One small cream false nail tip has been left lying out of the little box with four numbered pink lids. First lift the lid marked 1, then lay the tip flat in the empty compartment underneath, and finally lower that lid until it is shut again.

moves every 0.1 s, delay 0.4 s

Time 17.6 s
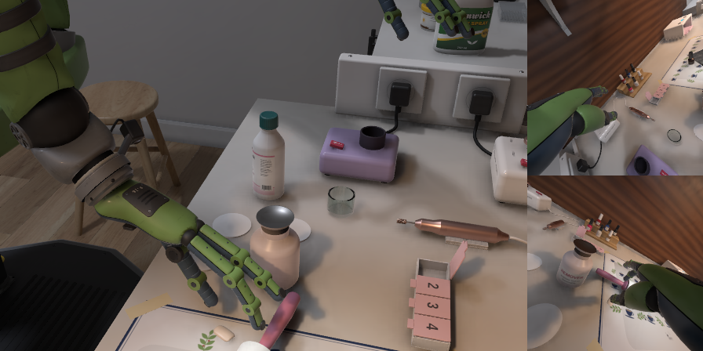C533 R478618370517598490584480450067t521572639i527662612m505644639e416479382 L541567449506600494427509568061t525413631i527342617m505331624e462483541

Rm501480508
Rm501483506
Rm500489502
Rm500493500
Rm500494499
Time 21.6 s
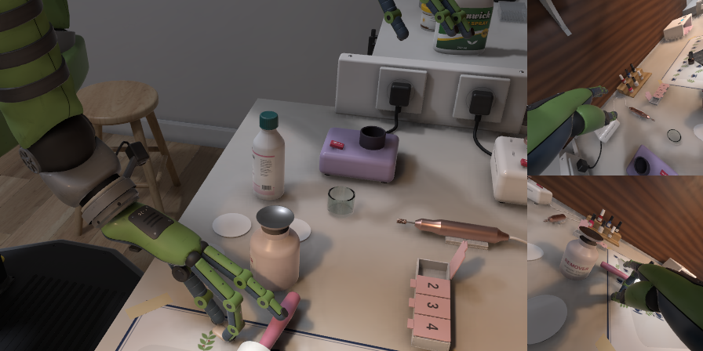C533 R479626370518598490584480450040t522576638i527662612m506599643e422485380 L541567449506600494427509568061t525413631i527342617m505331624e462483541

R499484500
R499490500
hold
hold
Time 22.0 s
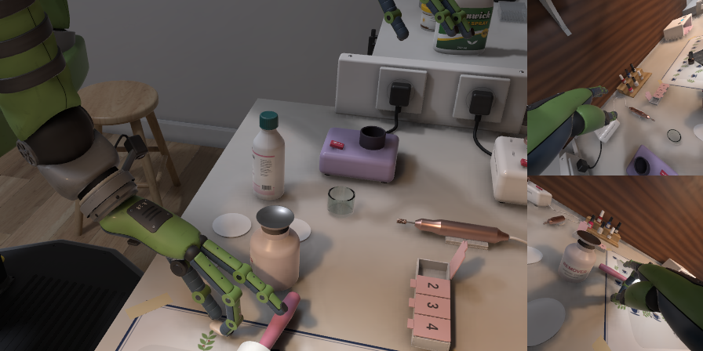C533 R479623370517598490585480450041t522573639i527662612m507597643e420482381 L541567449506600494427509568061t525413631i527342617m505331624e462483541

hold
hold
R502493498499497500500
R505488496500493500500
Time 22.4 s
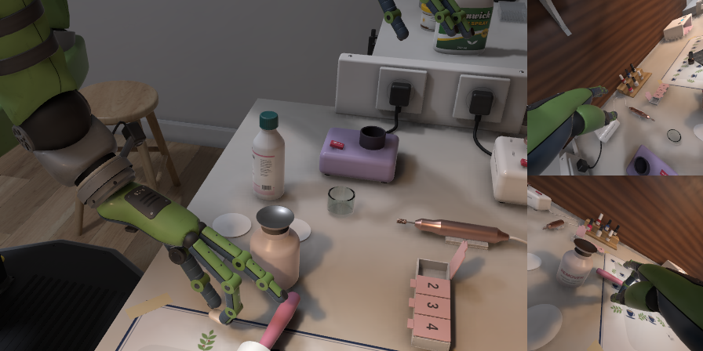C533 R479619370517598490585480450042t522573639i527662612m507597643e417480382 L541567449506600494427509568061t525413631i527342617m505331624e462483541

R511483495500487500500
R517480494500481500500
R524481496500477500500
R531482498500475500500
R537485502500475500500
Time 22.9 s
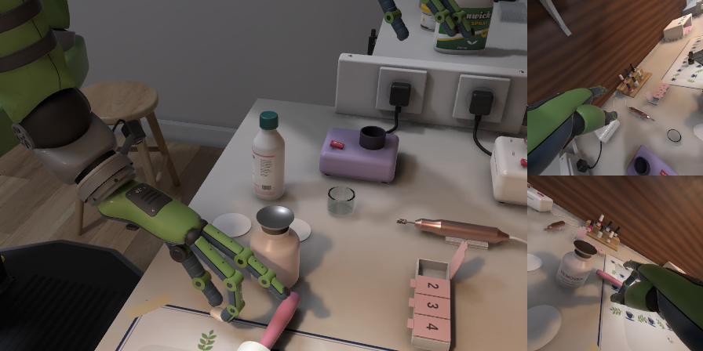C533 R480618370517598490586480453042t522573639i527662612m507597643e416479381 L541567449506600494427509568061t525413631i527342617m505331624e462483541

R543488504500475499500
R547490507500475499500
R551493509500475499500
R554496511500475500500
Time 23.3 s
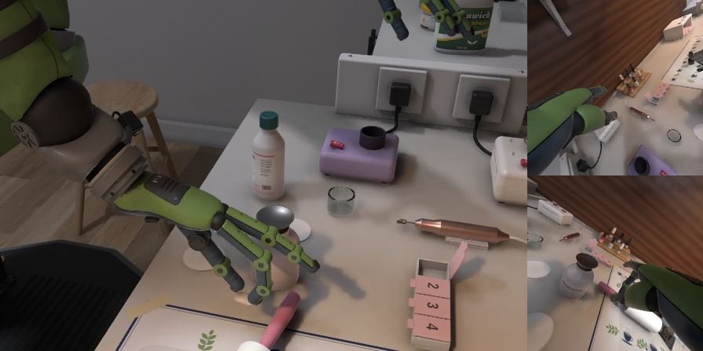C533 R487612369519598494594481473042t522573639i527662612m507597643e410477376 L541567449506600494427509568061t525413631i527342617m505331624e462483541

R555498512501475500500
R553501511501476499500
R551501508501478499500
R550501507500479498500e505590444
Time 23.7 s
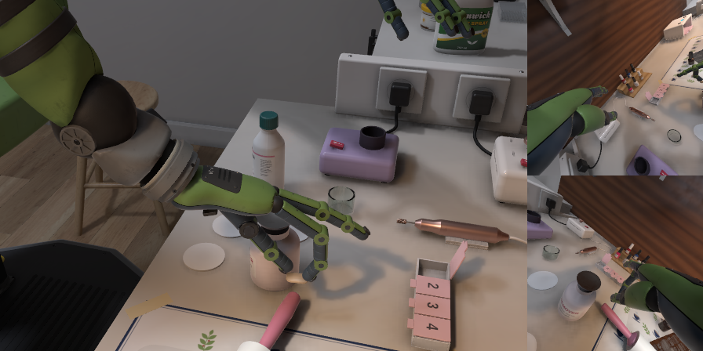C533 R501609371519598499598481500042t522573639i527662612m507597643e409482368 L541567449506600494427509568061t525413631i527342617m505331624e462483541

R550502507501478498500e512597457
R549504507501477498500e520598473
R546507506501476499500
R540508505501477499500
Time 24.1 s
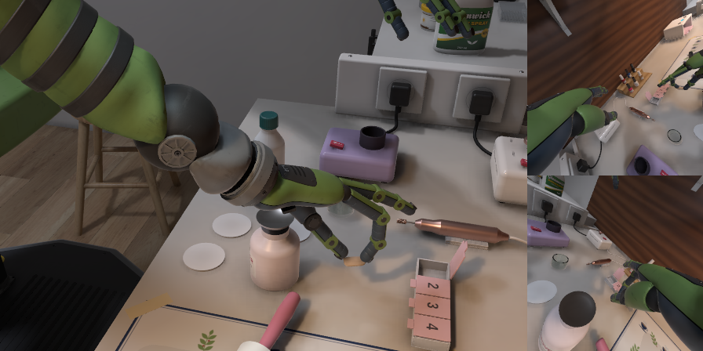C533 R518610375518598505595482526042t522573639i527662612m507597643e411501351 L541567449507600494427509568061t525413631i527342617m505331624e462483541

R532509504501479499500
R524510503501483499500
R517510502500487499500
R511508503
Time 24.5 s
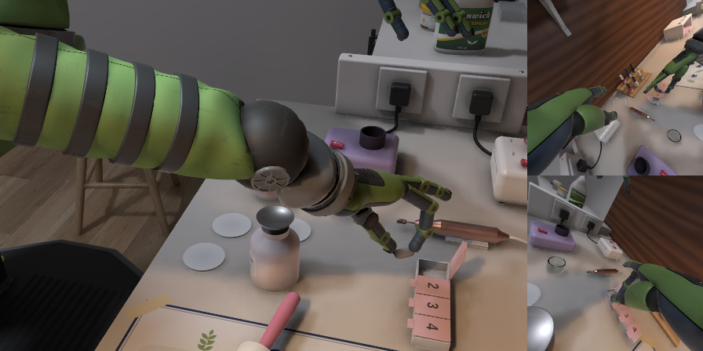C533 R534611377517598509585481549042t522573639i527662612m507597643e416530340 L541567449507600494427509568061t525413631i527342617m505331624e462483541

R506505502500496500500
hold
hold
hold
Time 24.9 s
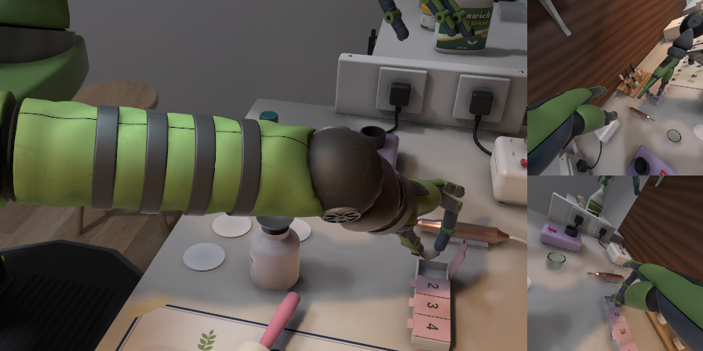C533 R543614378515598513573480565042t522573639i527662612m507597643e425548344 L541567449506600494427509568061t525413631i527342617m505331624e462483541

hold
R500504500
R500510500
R500514500
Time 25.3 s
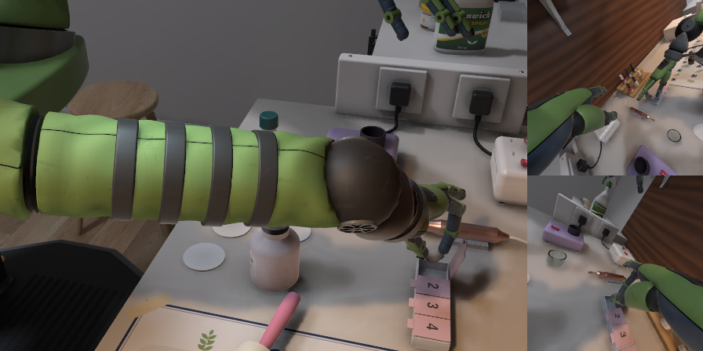C533 R545616379515598514571480567042t522573639i527662612m507597643e427550346 L541567449506600494427509568061t525413631i527342617m505331624e462483541

R499514500
R499511500
R499508501
hold
hold
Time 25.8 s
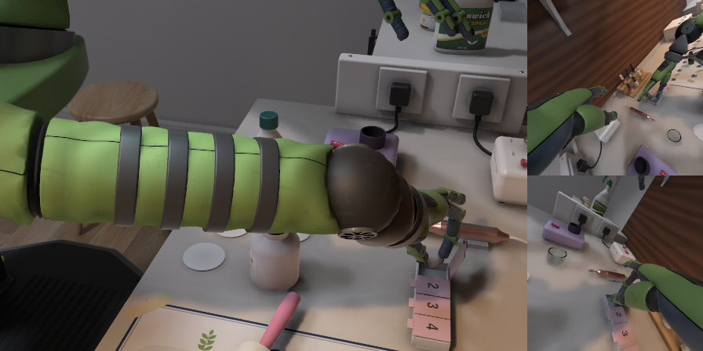C533 R545618379515598514571480567042t522573639i527662612m507597643e428552346 L541567449506600494427509568061t525413631i527342617m505331624e462483541

hold
Rt500503499m500503500
Rt500504498m500504500
R499501501m500505500
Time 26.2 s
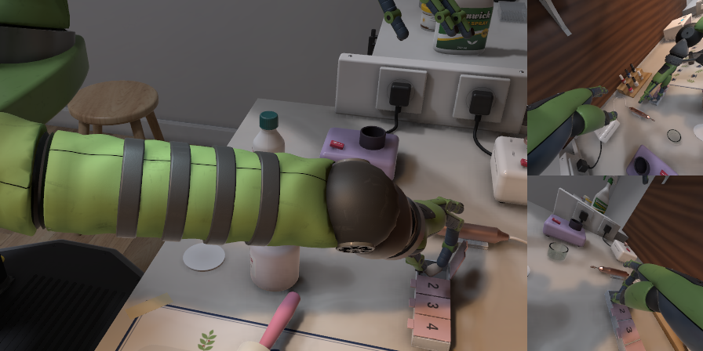C533 R545621378515598514571480567041t522573639i527662612m507597643e428554346 L541567449506600494427509568061t525413631i527342617m505331624e462483541

Rt500501500m500502500
Rm500499500
Rm500497500
Rt501500500
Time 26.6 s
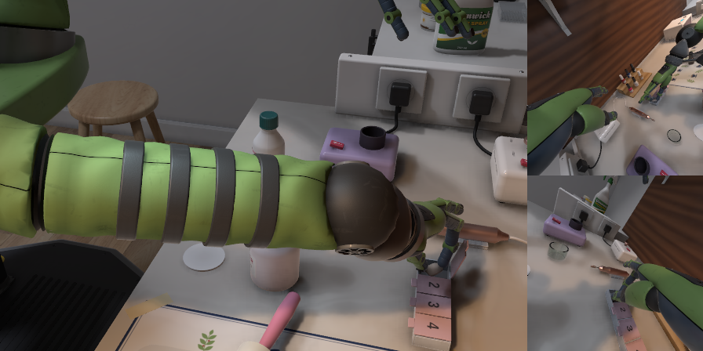C533 R545622378515598514571480567040t522577637i527662612m507600643e428554346 L541567449506600494427509568061t525413631i527342617m505331624e462483541

hold
Rt502500500
Rt500498501
Rt499496502
Rt498495502
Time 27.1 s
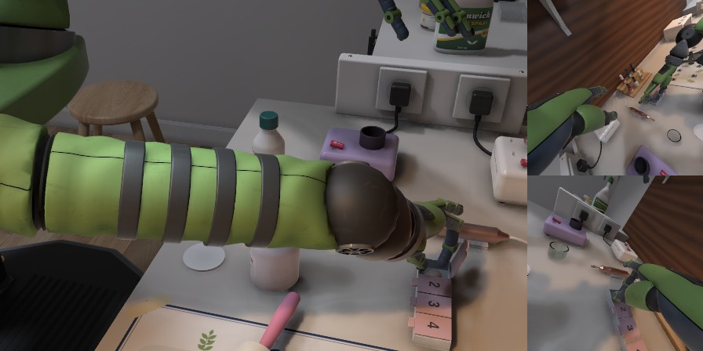C533 R545622379515598514571480567038t522577637i527662612m507599643e428554346 L541567449506600494427509568061t525413631i527342617m505331624e462483541

Rt497495503
Rt497497501
Rt498502499
Rt499501499
Rt501500500
Rt503500500
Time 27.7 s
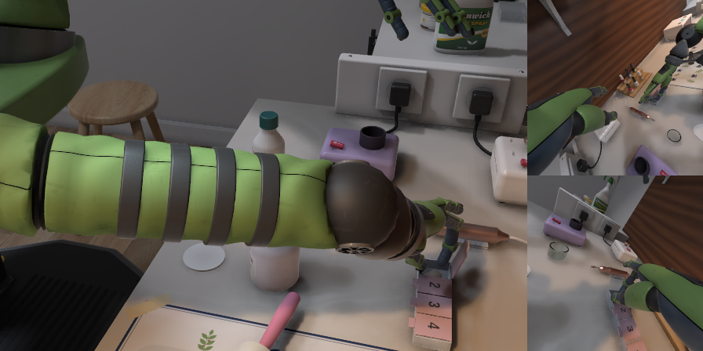C533 R545622379515598514571480567041t522575638i527662612m507599643e428554346 L541567449506600494427509568061t525413631i527342617m505331624e462483541

Rt505502499
hold
Rt501500500
R498492498500501500500t498497502
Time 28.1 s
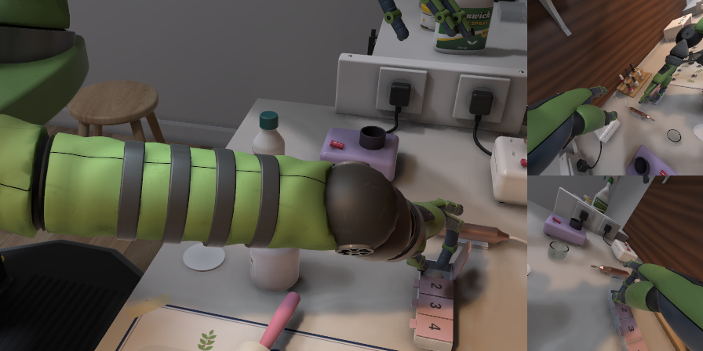C533 R545622378515598514571480567039t521577637i527662612m507599643e428554346 L541567449506600494427509568061t525413631i527342617m505331624e462483541

R497483495500502500500t497496502
R499472493m500501501
R504465493500502500500t498497501
R512465492t499499501
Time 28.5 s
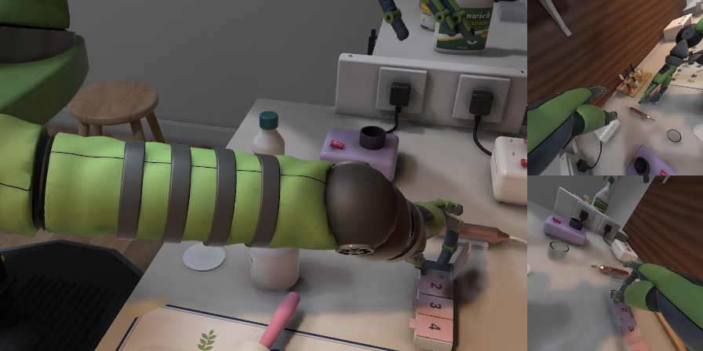C533 R545622379515598514571480567038t525578636i527662612m507599643e428554346 L541567449506600494427509568061t525413631i527342617m505331624e462483541

R520469490t500501500
R525481488
R527492488t500499501
R523505490t500498501
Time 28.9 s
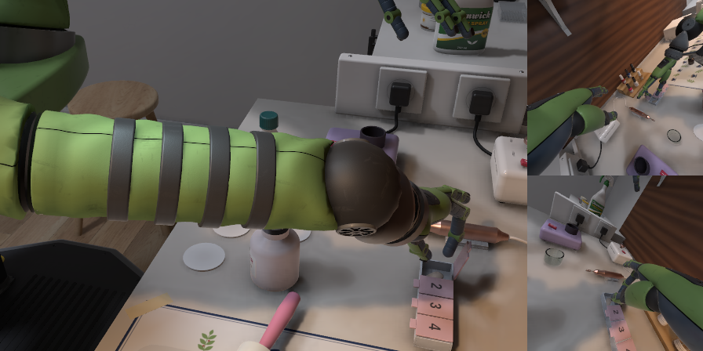C533 R545614376515598513573480566042t522574638i527662612m507600644e427550346 L541567449506600494427509568061t525413631i527342617m505331624e462483541

R516513493
R506518498t500499501
R498517501
R489512503
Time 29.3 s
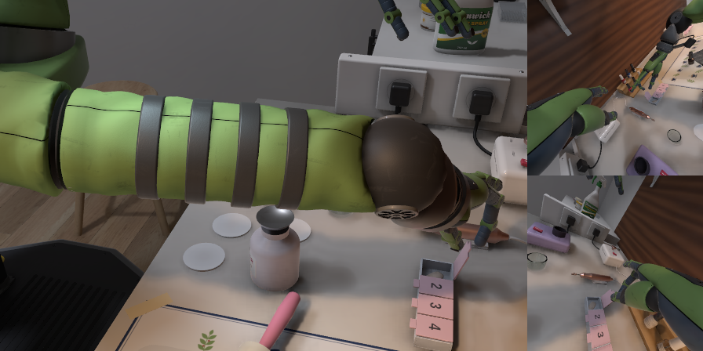C533 R553608372515598514573480566043t522573639i527662612m507600644e433549352 L541567449506600494427509568061t525413631i527342617m505331624e462483541

R481506505e483500479
R474502507t500501500e475496471
R471500510
R472503512
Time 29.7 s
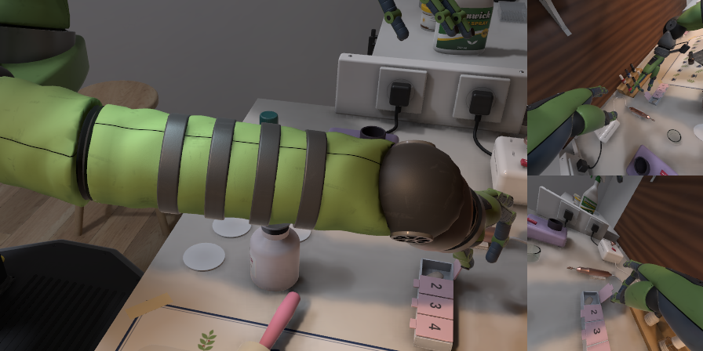C533 R556614371515598514573480566044t522572639i527662612m507600644e438553357 L541567449506600494427509568061t525413631i527342617m505331624e462483541

R474507513
R478511511
R482514509
R488513506
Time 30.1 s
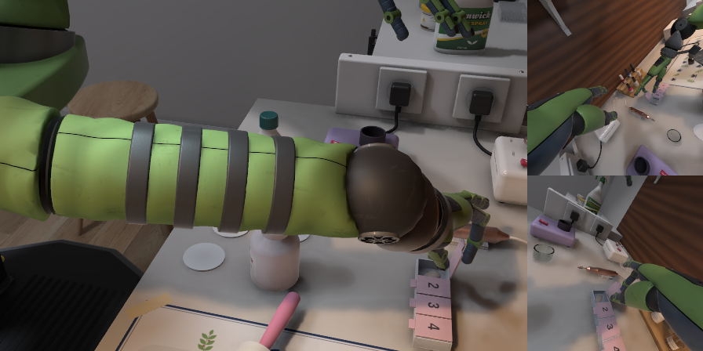C533 R548615373515598513573480566044t522573639i527662612m507600644e431552349 L541567449506600494427509568061t525413631i527342617m505331624e462483541

R492511504
R496507503t500501500
R497507502t500505498m500497500
Rm500494499
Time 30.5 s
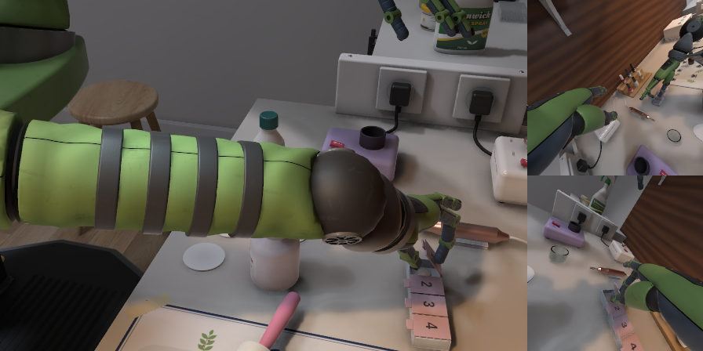C533 R542619377515598513573480566043t522573639i527662612m507600644e425550344 L541567449506600494427509568061t525413631i527342617m505331624e462483541

Rt500506497m500492500
R499498501t500504498m501490500
R499489501m502492501
R499475501
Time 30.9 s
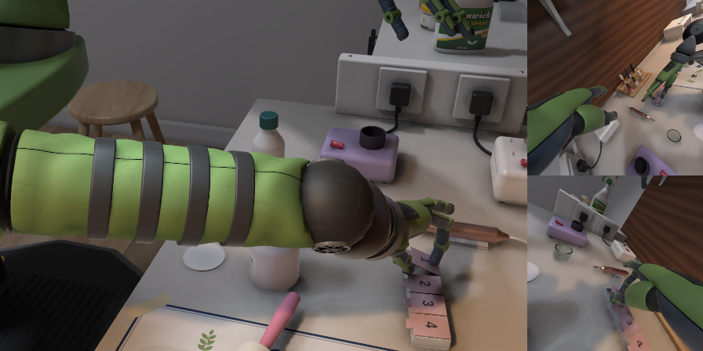C533 R541621377516598514573479565045t522572639i527662612m506603643e423551342 L541567449506600494427509568061t525413631i527342617m505331624e462483541

R499462501t500501500m500499501
R499463501m499503501
R499474501t500498501
Rt500498501m500501500
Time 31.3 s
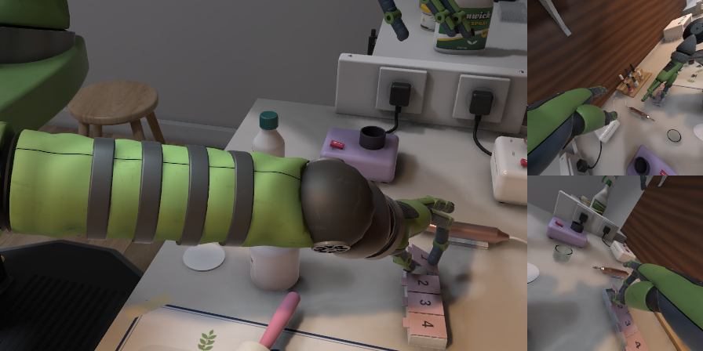C533 R541620377516598514573479565041t521574638i527662612m506599643e423551342 L541567449506600494427509568061t525413631i527342617m505331624e462483541

hold
hold
hold
R499486499t498481506i500485514m500486500 Lt497517509i499517513m501519513
